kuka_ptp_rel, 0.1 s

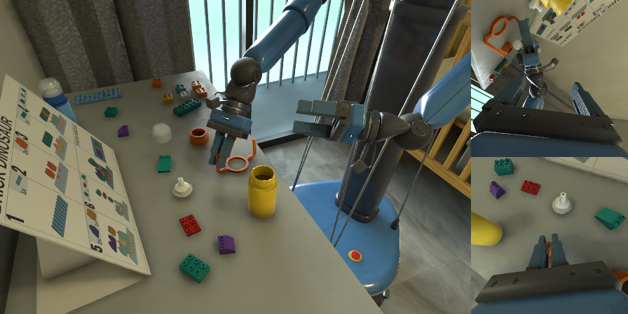R joints -13 -3 75 9 -34 163, 507 -99 44, 58 22 -79, 39 -92 3, 12. L joints -8 -22 80 122 -52 168, 368 25 176, 64 -77 3, 39 36 84, 91. Torso joints 815. Base. Camera 811 382 533, -46 -61 -64, -79 61 -2

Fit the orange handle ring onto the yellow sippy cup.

R: PTP_REL {A1 -0.05, A2 -0.39, A3 1.43, A4 -0.27, A5 -1.02, A6 0.35}
R: GRIP(6.4)
L: PTP_REL {A1 1.69, A2 1.11, A3 -1.61, A4 -1.54, A5 -2.54, A6 0.33}
